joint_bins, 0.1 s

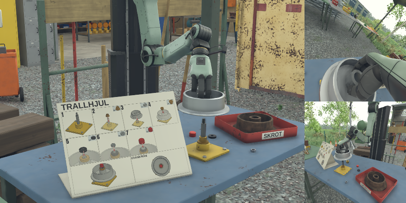R joints -19 7 111 -23 -89 35, 584 102 216, -1 0 -100, 93 -38 -1, 42, tips 20 25 148, 31 86 150, 7 86 150, -13 52 67. Torso joints 827. Base. Camera 2029 -529 614, -93 27 -25, 28 96 0

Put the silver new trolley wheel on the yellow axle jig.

129 128 125 129 131 128 59 128 128 128 128 128 128 128 128 128 128 128 128 128 128 128 128
